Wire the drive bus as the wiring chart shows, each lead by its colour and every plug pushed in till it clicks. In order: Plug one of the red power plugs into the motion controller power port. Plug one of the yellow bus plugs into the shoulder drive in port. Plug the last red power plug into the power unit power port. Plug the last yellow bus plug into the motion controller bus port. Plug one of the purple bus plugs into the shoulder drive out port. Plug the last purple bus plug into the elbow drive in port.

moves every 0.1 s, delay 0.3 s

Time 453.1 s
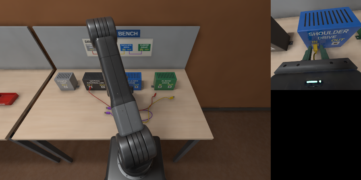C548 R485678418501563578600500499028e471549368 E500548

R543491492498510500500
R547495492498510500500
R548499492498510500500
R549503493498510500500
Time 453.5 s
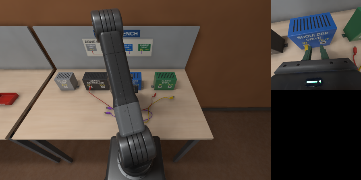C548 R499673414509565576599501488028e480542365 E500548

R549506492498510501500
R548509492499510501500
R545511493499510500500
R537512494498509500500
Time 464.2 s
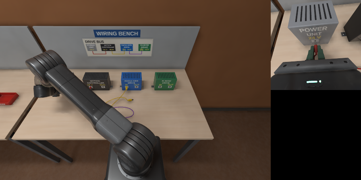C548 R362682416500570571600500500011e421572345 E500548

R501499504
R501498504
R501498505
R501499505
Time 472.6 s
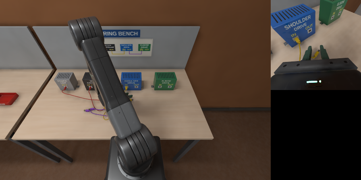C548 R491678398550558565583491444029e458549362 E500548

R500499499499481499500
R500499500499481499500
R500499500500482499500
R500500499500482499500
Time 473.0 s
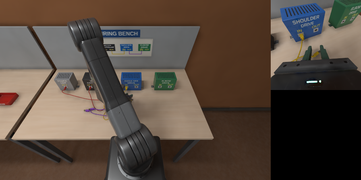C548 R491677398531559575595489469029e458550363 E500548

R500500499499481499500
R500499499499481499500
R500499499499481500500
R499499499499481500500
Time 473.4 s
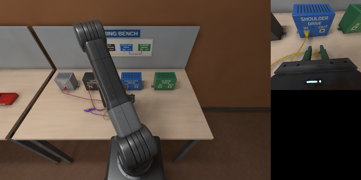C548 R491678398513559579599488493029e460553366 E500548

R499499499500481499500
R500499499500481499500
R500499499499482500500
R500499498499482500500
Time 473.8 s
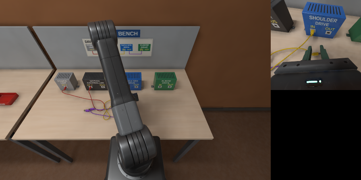C548 R490677398491561579597487522029e470554372 E500548

R500499498499481499500
R500499499499481499500
R500499499499481499500
R500500498499481499500
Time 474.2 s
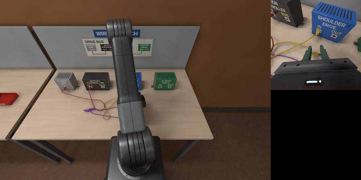C548 R490678398468563571585486551029e490553376 E500548

R500499498499481500500
R500499499499481500500
R500499499499481499500
R499499499499481499500
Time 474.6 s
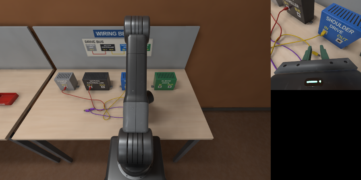C548 R490678397453564560570486570029e503551375 E500548

R500499498499481499500
R500499498499481500500
R500499499499481500500
R500499499499481499500
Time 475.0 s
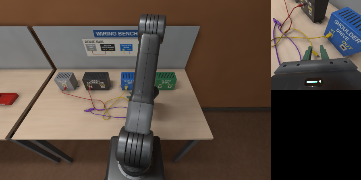C548 R489678397437566541544487589029e520549372 E500548

R500499498499481499500
R500499498499481499500
R500500498499481500500
R500500498499482500500
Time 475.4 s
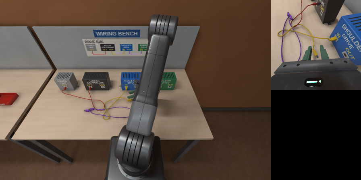C548 R489678397429567521517488598029e528549370 E500548

R500499498499482499500
R500499498498482499500
R501499498497486501500
R503499499495492503500
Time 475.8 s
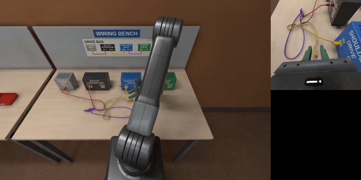C548 R489678396427568500490489599029e532551370 E500548

R505499501493498505500
R507500501493502506500
R508501501495502503500
R507502501497500499500
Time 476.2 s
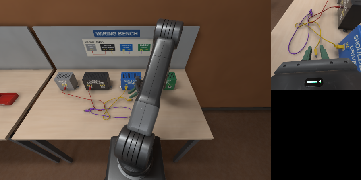C548 R491678396425565485477496597029e534555372 E500548

R505503501500498496500
R504502500502496494500
R502501500503496494500
R501501499502496495500
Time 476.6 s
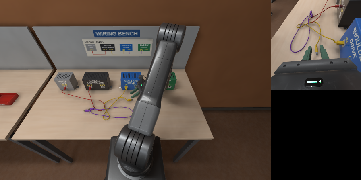C548 R494679397425564482477501597029e536557372 E500548

hold
hold
R499499500
hold
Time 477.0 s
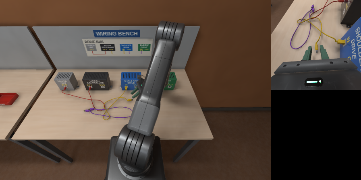C548 R495679397431569480472500596029e535555372 E500548

R498499500
hold
R498500499
hold
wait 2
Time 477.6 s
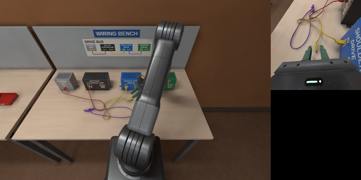C548 R495679397431569480472500596029e534555372 E500548

R499499499500501501500
R499498500499503503500
R498497499498504506500
R496497499498504507500
R494497498499502505500
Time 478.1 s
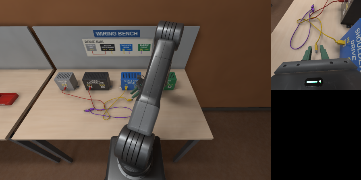C548 R494679397430568481473500596029e535556372 E500548

R492497497502500502500
R491497496505498499500
R492498497507497496500
R494499498507500495500
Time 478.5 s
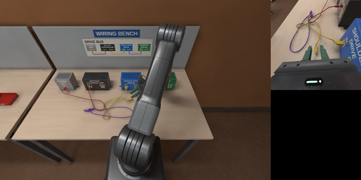C548 R493678397424562482477500597029e535557373 E500548

R495499498505505496500
R497499499504511498500
R498499500503516500500
R499499500501518501500
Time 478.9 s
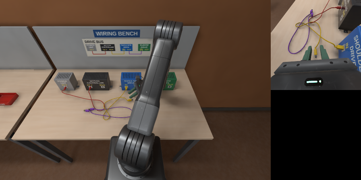C548 R490678396427567486475493597029e533553371 E500548

R499500500501519500500
R499500500501519500500
R499500500501518501500
R500499501501518501500
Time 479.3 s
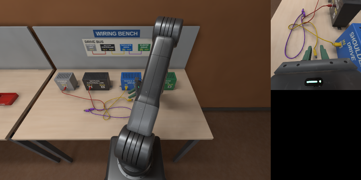C548 R489677397427567507500489599029e531550369 E500548

R500499500501519500500
R499499500502519500500
R499500500502519500500
R499500501501519500500
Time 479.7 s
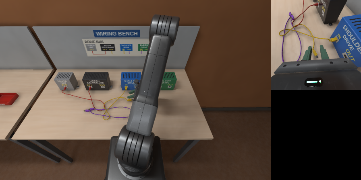C548 R489677397431566528527488595029e525549370 E500548

R500500500501519501500
R500499500501518501500
R500499500501518500500
R500499500501519500500
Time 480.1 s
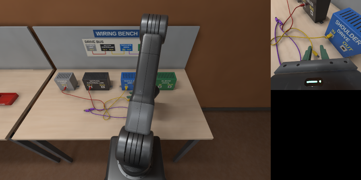C548 R489677397441565548553487584029e514549373 E500548

R500500501502519501500
R500500501502519501500
R500499500501519500500
R500499500501519500500
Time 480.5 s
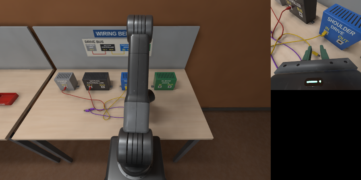C548 R490677398456564563574486566029e500551376 E500548

R500500500501519501500
R500500501501519501500
R500499500502519501500
R500499500502519501500
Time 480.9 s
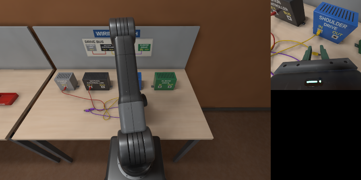C548 R490677398472563573588486546029e486553375 E500548

R501499500501519500500
R501499500501519500500
R501499500501519501500
R501500500501519501500
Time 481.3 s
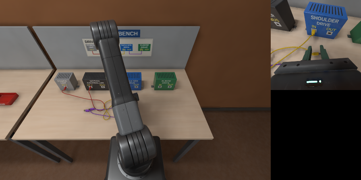C548 R490677398496561579598487515029e467554370 E500548

R502499499501519501500
R502499499501518501500
R502499499501518501500
R502500499501519500500
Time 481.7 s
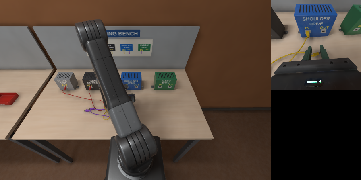C548 R491677398518560578598488487029e459551364 E500548

R501500499500519501500
R501500499500519501500
R502499498501519501500
R502499498501518501500
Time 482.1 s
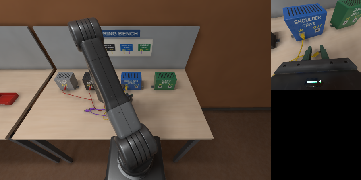C548 R491677398538559572591489460029e458549362 E500548

R502499499501518501500
R502500499501519501500
R502500498501519501500
R501500498501518501500
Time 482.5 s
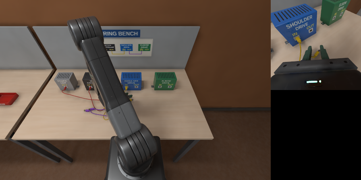C548 R491677398556558559577491436029e459548362 E500548

R501499499501518501500
R500499499501516500500
R499500498500514499500
R497501497500512499500
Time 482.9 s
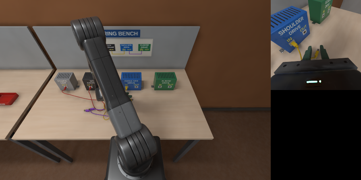C548 R491678397569558542556493417029e461550364 E500548

R496502497501510500500
R495502497502509503500
R495503497502509507500
R497503498501508509500
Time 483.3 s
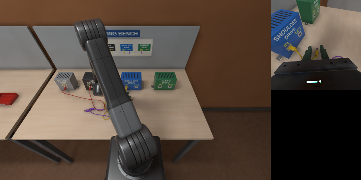C548 R490678397577557527538493408029e461552366 E500548

R498502499501508510500
R499501499500506508500
R500500498500504505500
hold
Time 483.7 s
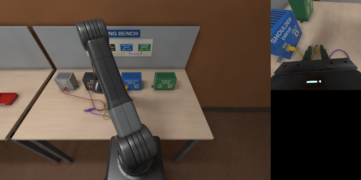C548 R488679396575563520527498404029e463551366 E500548

R501500499500500501500
hold
hold
hold
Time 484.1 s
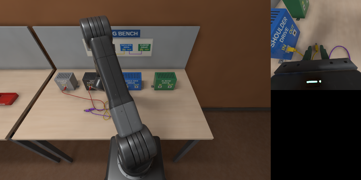C548 R488680396571569515521500402029e466549366 E500548

hold
R502499499
hold
R502499499
hold
R501500499
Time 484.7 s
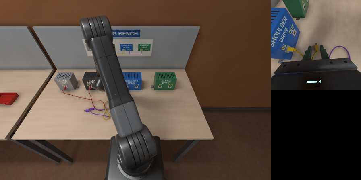C548 R488680396570569515521500402029e467549366 E500548

hold
hold
R501498499500498498500
R501498499500496495500
R501498500500494492500
